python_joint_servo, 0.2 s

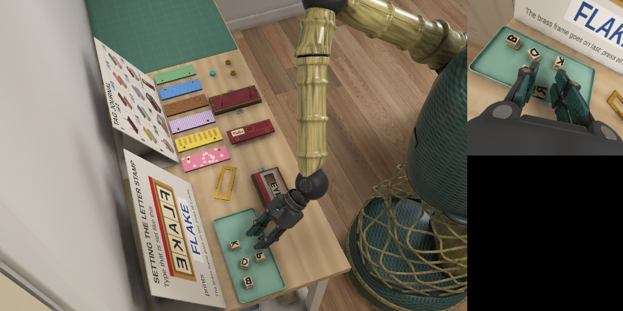R joints 124 -6 57 110 56 43 106, 647 320 55, 58 38 -73, 55 -83 1, 33. Torso joints 509. Camera 599 847 1203, 11 -57 -81, -99 -10 -6
arm.servo_j([2.163, -0.099, 0.988, 1.915, 0.983, 0.753, 1.843])
arm.gripper.move(0.033)
torso.move(0.509)

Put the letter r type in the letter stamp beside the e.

arm.servo_j([2.153, -0.101, 0.985, 1.916, 0.969, 0.759, 1.852])
